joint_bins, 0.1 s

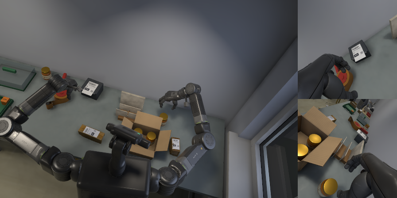R joints 83 41 -57 66 104 -90 -58, 567 -244 193, -1 0 -100, 13 99 0, 55, tips 15 11 125, 24 82 125, 6 82 125, -10 40 66, -21 39 59. L joints 92 68 -68 107 74 -78 33, 511 332 241, 0 0 -100, -100 9 0, 55, tips 15 -12 124, 24 -82 125, 6 -82 125, -10 -41 66, -21 -39 59. Torso joints 242. Base. Camera -368 -7 1387, 63 -8 -77, 8 -98 16

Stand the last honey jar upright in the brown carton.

124 129 128 129 126 132 128 148 128 128 128 128 128 128 128 128 128 128 128 128 128 128 128 128 128 128 128 128 128 128 145 128 128 128 128 128 128 128 128 128 128 128 128 128 128 128 128 128 128 128
